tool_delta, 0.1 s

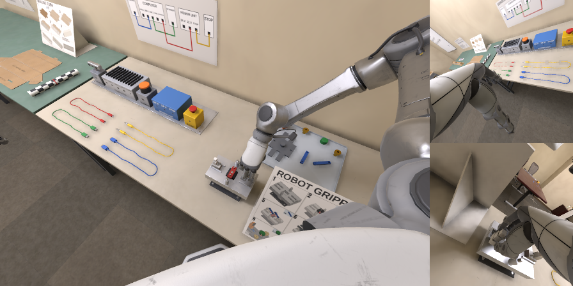R 135 621 311, 0 100 0, -54 0 -84, 18, tips 16 34 134, 27 68 135, 6 69 135, -11 47 60. L -506 357 205, 0 100 0, 30 0 -95, 104, tips 9 10 133, 25 -112 135, 6 -113 135, -11 -113 131. Base. Camera 729, 0 81 59, 100 0 0

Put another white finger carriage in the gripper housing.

R501516501500500497486t503535484i496481493m499483492r500499500 L500500500500500500500
